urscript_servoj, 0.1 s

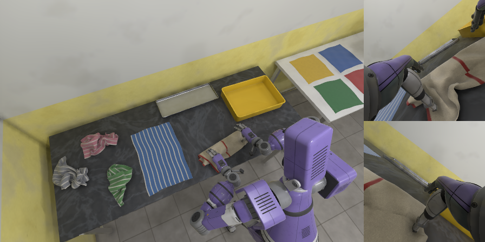R joints 98 41 -113 126 -13 -79 106, 494 -68 54, 49 7 -87, 86 12 50, 96, tips 14 -10 124, 21 102 126, 4 104 125, -13 105 122. L joints 29 52 -52 142 -33 -79 78, 406 172 54, 49 6 -87, -86 -12 -50, 96, tips 16 11 123, 21 -102 126, 4 -104 126, -12 -104 122. Torso joints 428. Base. Camera 98 532 1308, 45 -19 -87, -38 -92 0
servoj([1.7035, 0.7123, -1.9801, 2.1913, -0.2243, -1.3789, 1.8455]) # right
rq_move(0) # right
set_thumb([0.014, -0.010, 0.124]) # right
set_index([0.021, 0.102, 0.126]) # right
set_middle([0.004, 0.104, 0.125]) # right
set_ring([-0.013, 0.105, 0.122]) # right
servoj([0.5124, 0.9025, -0.9111, 2.4700, -0.5742, -1.3867, 1.3579]) # left
rq_move(0) # left
set_thumb([0.016, 0.011, 0.123]) # left
set_index([0.021, -0.102, 0.126]) # left
set_middle([0.004, -0.104, 0.126]) # left
set_ring([-0.012, -0.104, 0.122]) # left
set_torso([0.428])
set_base([0.000, 0.000, 0.0000])

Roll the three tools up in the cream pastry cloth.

servoj([1.6971, 0.7049, -1.9818, 2.1825, -0.2296, -1.3779, 1.8505]) # right
set_thumb([0.015, -0.010, 0.124]) # right
set_index([0.021, 0.103, 0.125]) # right
servoj([0.5074, 0.9094, -0.9161, 2.4631, -0.5830, -1.3803, 1.3705]) # left
set_thumb([0.016, 0.011, 0.124]) # left
set_index([0.021, -0.104, 0.125]) # left
set_ring([-0.012, -0.105, 0.122]) # left
set_base([0.000, 0.000, 0.0001])
